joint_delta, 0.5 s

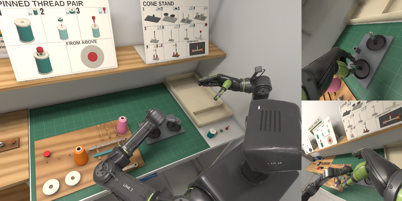R joints 33 51 22 138 90 -85 87, 358 -202 1183, 16 90 -42, 99 -17 0, 96, tips 15 -12 123, 21 106 124, 4 106 125, -13 107 122, -28 104 102. L joints 60 19 -65 107 43 -80 35, 466 -35 893, 2 1 -100, -77 64 -1, 2, tips 4 -34 124, 26 -58 126, 7 -45 69, -10 -42 62, -22 -41 56. Torso joints 380. Base. Camera 43 415 1681, 53 -48 -70, -56 -81 14

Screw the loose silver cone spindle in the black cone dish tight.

R500500501500500500500500t500500500i500500500m500500500r500500500l500500500 L500500500501500500500498t513492497i491508497m500500499r500500500l500500500 B500500500
